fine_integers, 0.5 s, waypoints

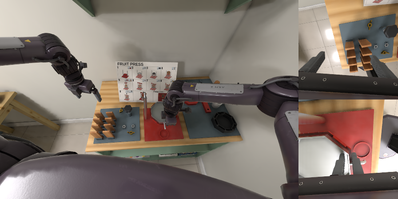R 426 -36 102, 2 0 -100, -96 -26 -2, 16. L 412 400 249, 0 0 -100, 0 -100 0, 110. Base. Head 11 54. Camera 127 17 732, 57 11 -82, 19 -98 0
42596,-3580,10211,-24815,18982,-273,1592,41244,40035,24912,31400,-7,-35,11000,0,0,0,1962,9496

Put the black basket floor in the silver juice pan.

42610,-4116,12710,-24508,19359,-316,4042,41245,40024,24916,31407,-9,-17,11000,3,-5,-1,1959,9496
